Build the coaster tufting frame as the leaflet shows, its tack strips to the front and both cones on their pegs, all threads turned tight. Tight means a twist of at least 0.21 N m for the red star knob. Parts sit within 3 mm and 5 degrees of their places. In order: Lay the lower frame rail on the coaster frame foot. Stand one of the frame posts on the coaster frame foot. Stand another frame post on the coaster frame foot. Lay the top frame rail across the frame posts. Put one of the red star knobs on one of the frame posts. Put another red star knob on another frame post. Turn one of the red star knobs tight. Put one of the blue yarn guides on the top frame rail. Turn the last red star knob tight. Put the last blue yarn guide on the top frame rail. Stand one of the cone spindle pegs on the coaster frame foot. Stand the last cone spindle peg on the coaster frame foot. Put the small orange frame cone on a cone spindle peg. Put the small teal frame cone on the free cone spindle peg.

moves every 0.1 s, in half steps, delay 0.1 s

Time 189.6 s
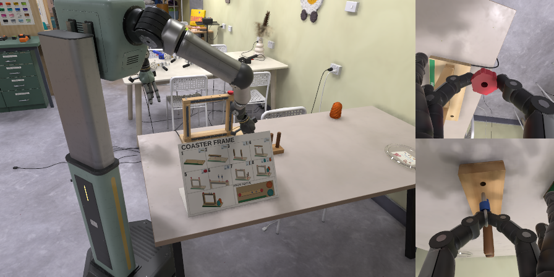C530 R563693585548586515471500596000t500495645i523581644m500505646r477578645e526583512 L419643622506599509443496582026t500523644i523422645m500479646r477422645e361543657

L592462484490394494500e588460473
L598460486491396496500e583464471
L606456483491396496500e585466463
L612460482492400498500e589474454
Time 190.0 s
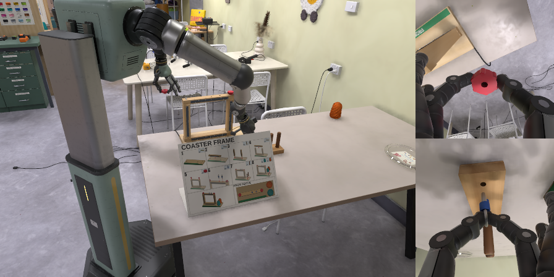C530 R563693585548586515471500596000t500495645i523581644m500505646r477578645e526583512 L441635619503600505401502517026t500523644i523422645m500479646r477422645e382533652

L611468480495410499500e590476444
L598482483496426498500e581488444
L572504489497450499500e560512459
L540512493499472498500e534520478
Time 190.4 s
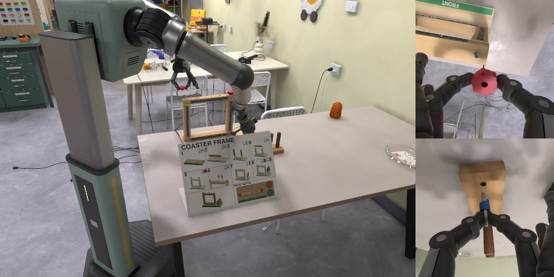C530 R563693585548586515470500596000t500495645i523581644m500505646r477578645e526583512 L464630615500600502410501457026t500523644i523422645m500479646r477422645e401528641

L512506498499488498500e516508488
Le502504499
hold
hold
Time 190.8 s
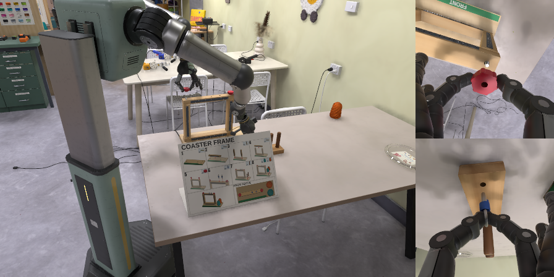C530 R563693585548586515470500596000t500495645i523581644m500505646r477578645e526583512 L468631615500600501414501449026t500523644i523422645m500479646r477422645e405530638

L496512498
L495532496
L494536497499500498500
L495528499
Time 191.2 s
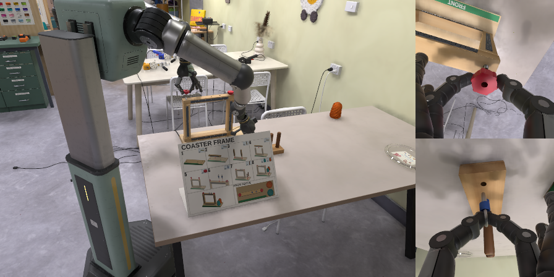C530 R563693585548586515471500596000t500495645i523581644m500505646r477578645e526583512 L468636614500600501414501449026t500523644i523422645m500479646r477422645e406532638

L496516500
L497510499
L496506498500524500500
L496504498501556502500e510482490
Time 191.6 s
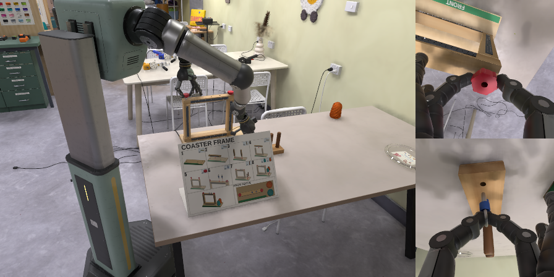C530 R563693585548586515471500596000t500495645i523581644m500505646r477578645e526583512 L467640615501600501413501451026t500523644i523422645m500479646r477422645e406536638

L495500499501574502500
L495500499500578500500
L496500500500578500500
L496500500500578500500e511478487
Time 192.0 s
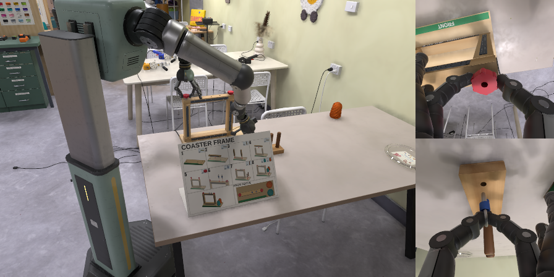C530 R563693585548586515471500596000t500495645i523581644m500505646r477578645e526583512 L467640614501600501400501505026t500523644i523422645m500480646r477422645e407532637

L495502499500554500500
L496504500500522500500
hold
L497500499
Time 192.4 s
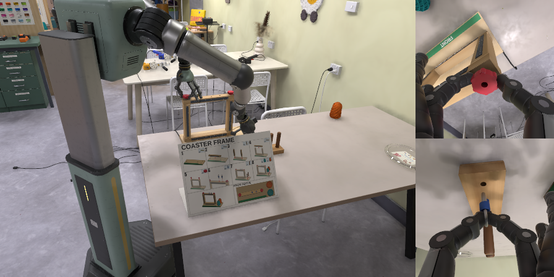C530 R563693585548586515471500596000t500495645i523581644m500505646r477578645e526583512 L467641614501600501407501536026t500523644i523422645m500480646r477422645e408528635

hold
hold
L496500500500544500500t500491498m500514495
L494500501500588500500t500490497m500516494
L494502501501606502500t500489497m500517494e512470481
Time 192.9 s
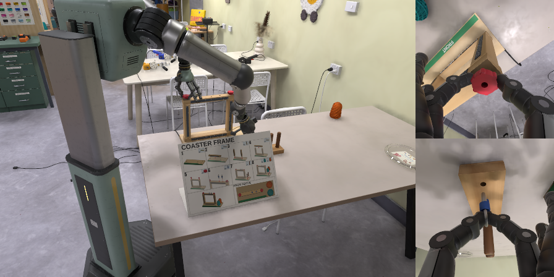C530 R563693585548586515471500596000t500495645i523581644m500505646r477578645e526583512 L467641615501600500417501556025t500523644i523422645m500480646r477422645e408528635

L494502501503606501500e507484489
L494500501500604500500
L495502503500606500500e500500500
L496502505501608502500e503504498
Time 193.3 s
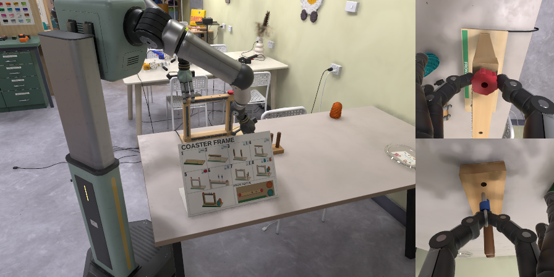C530 R563693585548586515471500596000t500495645i523581644m500505646r477578645e526583512 L466641615501600500481500598025t500522644i523422645m500480645r477422645e409523633

L495500503501606502500e503504498
L497502502501604502500e501510502
L497502502501604502500e501510502
L498502504500604500500e503504498
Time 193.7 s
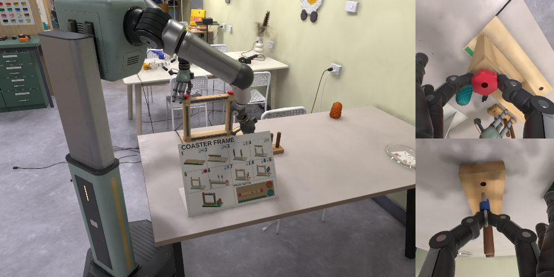C530 R563693585548586515471500596000t500495645i523581644m500505646r477578645e526583512 L466641615501600499558500581025t500522644i523422645m500480645r477422645e409523633

L498502504500606500500e503504498
L499500503501606502500e503512501
L500502500501606502500
L500502500500606500500e508502493
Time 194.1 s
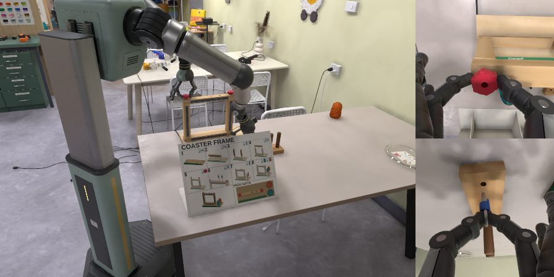C530 R563693585548586515471500596000t500495645i523581644m500505646r477578645e526583512 L467641616500600499599500515025t500522644i523422645m500480645r477422645e409524633

L499502498502604499500e501510502
L500502500500606500500e503514501
L499502498501604502500e507510496
L499502498501606502500e505508497
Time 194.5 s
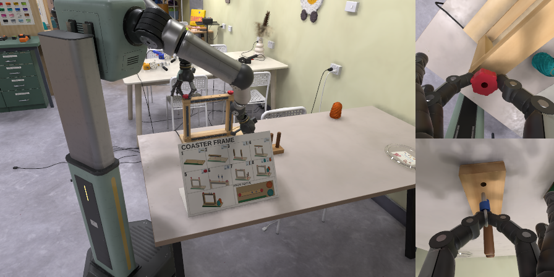C530 R563693585548586515470500596000t500495645i523581644m500505646r477578645e526583512 L467641616500600499580500439025t500522644i523422645m500480645r477422645e410524633

L499502498501604502500e505508497
L499502498500604500500
L498502497500606500500e512486484
L498502497503606501500
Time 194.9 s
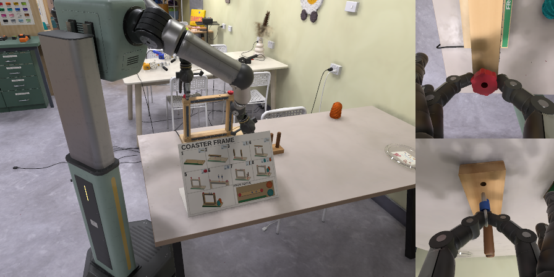C530 R563693585548586515471500596000t500495645i523581644m500505646r477578645e526583512 L468641616500600500513500401025t500522644i523422645m500480645r477422645e411523632

L498502497503598501500
L496502498500562500500
hold
L497502502500504500500
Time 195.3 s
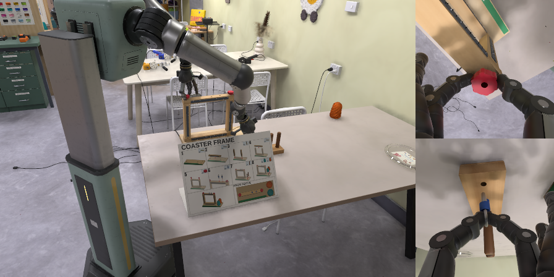C530 R563693585548586515471500596000t500495645i523581644m500505646r477578645e526583512 L468642615500600501457500410025t500522644i523422645m500480645r477422645e413519628

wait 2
Lt500492498m500512496
Lt500497499m500504499
L497502499502496499500t500501500m500499500
L498502501502488499500
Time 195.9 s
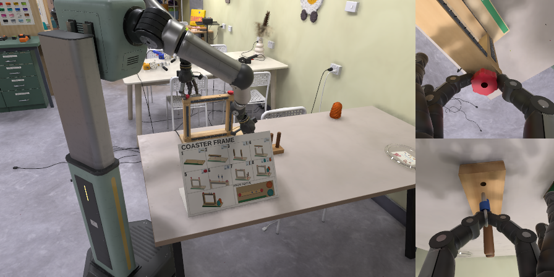C530 R563693585548586515471500596000t500495645i523581644m500505646r477578645e526583512 L468641615499600501456500410026t500522644i523422645m500479646r477422645e413518627

L498502501499452498500t500501500
L497500502499414498500t500501500m500499500
L497498502499396498500t500503500m500497500
L495498503499390498500t500507500i500492496m500492500r500492496
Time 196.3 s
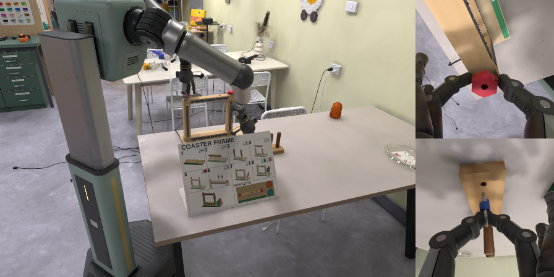C530 R563693585548586515471500596000t500495645i523581644m500505646r477578645e526583512 L468642615500600500489500401029t500524645i523422645m500478646r477422645e412522630

L494498501499390498500t500507500i500486492r500485491
L496498500501392497500i500486492m500495501r500484490
L496498500501392497500i500487491r500485490
L495498499499392498500t500501500i500488491r500488492
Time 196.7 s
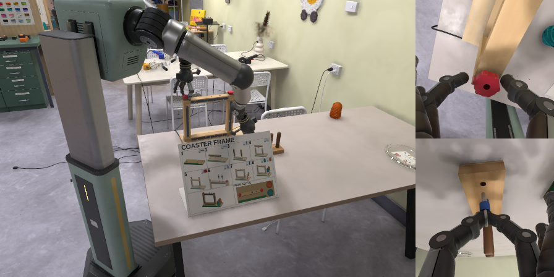C530 R563693585548586515471500596000t500495645i523581644m500505646r477578645e526583512 L467642616500600500565500424043t500531645i523411639m500471646r477410638e408529636

L495498499500392500500i500491492r500492494
L494498497500394500500i500494495
L495498499499392498500
L496498498499392498500i500498499r500499499e494526506
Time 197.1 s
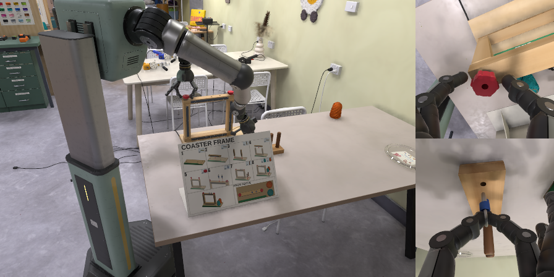C530 R563693585548586515471500596000t500495645i523581644m500505646r477578645e526583512 L467642616500600500600500496044t500532645i523400631m500470647r477399630e405537639

L495498496500394500500e503508498
L496498498502392499500e505502497
L498498497502390499500e507498496
Re497504506 L498500497499390498500e506494494
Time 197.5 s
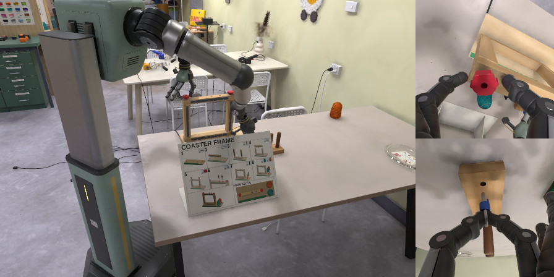C530 R563693585548586515471500596000t500495645i523581644m500505646r477578645e526583512 L467642616500600500572499570044t500532645i523397629m500470647r477398629e404540640

L496498498499392498500e502498496
Re499498505 L496498498499392498500e505502497
Re500502504 L497500499499392498500e505506497
L499498498500392500500e507500496
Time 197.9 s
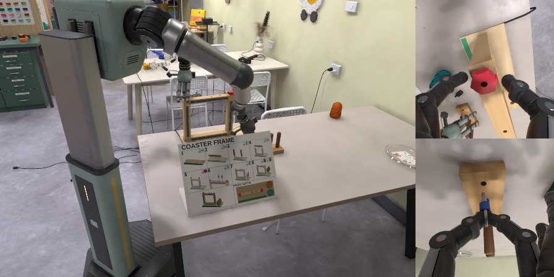C530 R563693585548586515471500596000t500495645i523581644m500505646r477578645e526583512 L467642615500600500497500600044t500532645i523397629m500470647r477398629e405539639

L499496498499392498500e502504499
L499498498499394498500e502502499
L498498501497392499500e502500499
Re499500505 L497498502497392499500e503498498
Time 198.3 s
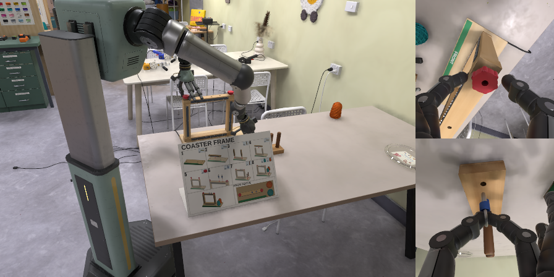C530 R563693585548586515470500596000t500495645i523581644m500505646r477578645e526583512 L467642615500600500425500566044t500532645i523398629m500470647r477398629e405539639

L496498500499392498500e498504501
L496498500500392500500e502504499
L497498499499392498500
L497498499499400498500e493520504
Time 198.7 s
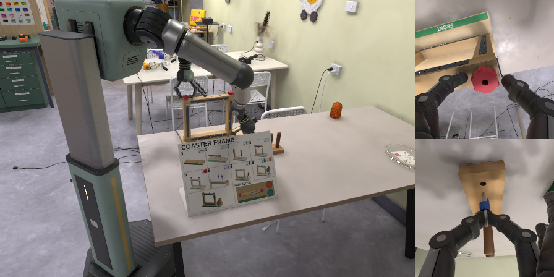C530 R563693585548586515471500596000t500495645i523581644m500505646r477578645e526583512 L467642615500600499400500491044t500532645i523398629m500470647r477398629e405540639

L496498500500440500500
L496498500500480500500
hold
hold
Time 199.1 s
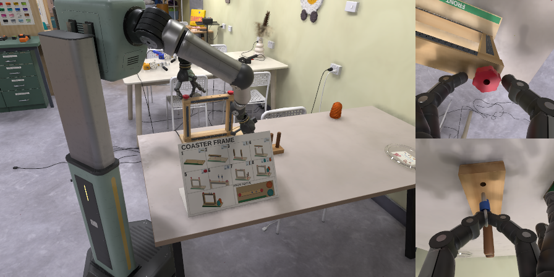C530 R563693585548586515470500596000t500495645i523581644m500505646r477578645e526583512 L467641616501600499416500446044t500532645i523398629m500470647r477398629e404542640

L497498499
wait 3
L495498499
hold
hold
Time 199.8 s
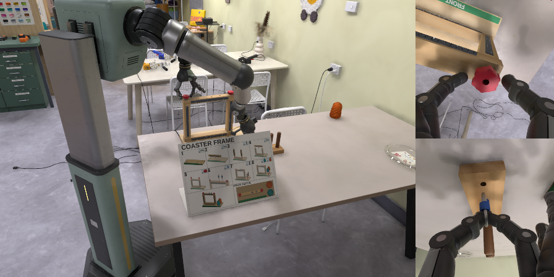C530 R563693585548586515471500596000t500495645i523581644m500505646r477578645e526583512 L467641615501600499416500446044t500532645i523398629m500470647r477398629e404542640

L497498499
Lt500497500m500504500
Lt500493500m500507500
L496498498t500490500m500510500
Lm500504500
Lt500496499m500506498r500501501
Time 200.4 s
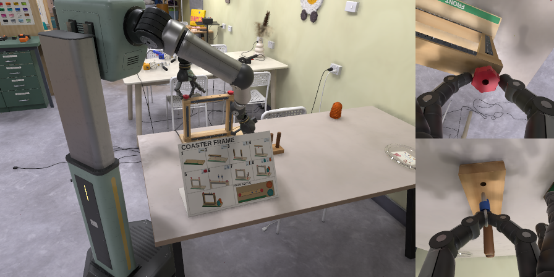C530 R563693585548586515471500596000t500495645i523581644m500505646r477578645e526583512 L467641615501600499416500446031t500525645i523398629m500477647r477398629e403542640

Lt500494498i500503503m500512496r500506505
L497498499500528500500t500492497i500507506m500517494
L496498498500572500500t500491497i500508506r500506505
L496498498500604500500t500490497i500507506m500516495r500506505
